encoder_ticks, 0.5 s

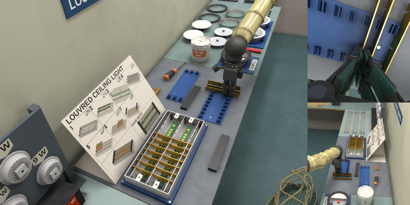R joints 107 56 53 128 83 66 -103, 563 -240 32, 0 0 -100, -13 -99 0, 1. Torso joints 605. Camera 515 743 812, 31 -69 -66, -94 -34 -8
3262,2686,2649,3499,2991,2801,881,1,605

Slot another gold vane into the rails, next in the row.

3291,2694,2658,3509,3021,2818,873,0,605
